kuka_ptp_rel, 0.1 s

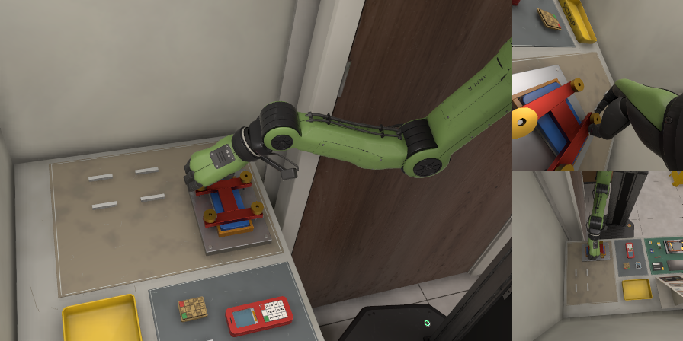R joints 19 4 88 -62 -34, 617 -212 879, 21 -39 -90, 90 43 2, 11, tips 15 28 124, 15 65 126, 7 43 74, -10 40 66. Torso joints 773. Base. Camera 670 477 1706, -15 -65 -74, -99 10 11

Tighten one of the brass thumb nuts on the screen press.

PTP_REL {A1 0.03, A2 0.03, A3 -0.06, A4 0.08, A5 0.75}
GRIP(10.1)
SET_thumb({thumb_x 0.0, thumb_y -3.5, thumb_z 0.1})
SET_index({index_x -0.1, index_y -1.6, index_z 0.3})
